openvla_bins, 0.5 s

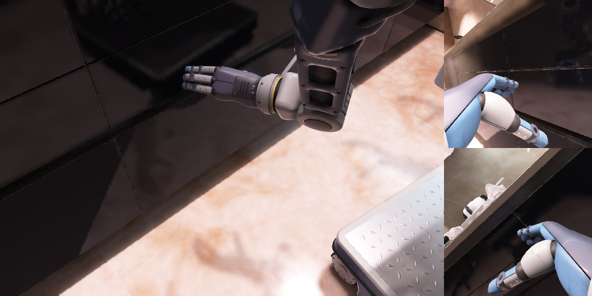R 508 -540 771, -98 17 -12, -21 -69 70, 81, tips 13 -10 103, 18 89 104, 3 90 105, -11 90 102. L -15 -128 677, -44 -18 88, 88 13 46, 81, tips 13 10 103, 18 -89 104, 3 -89 105, -11 -90 102. Camera 1024, -3 -64 -77

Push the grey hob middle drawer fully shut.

done
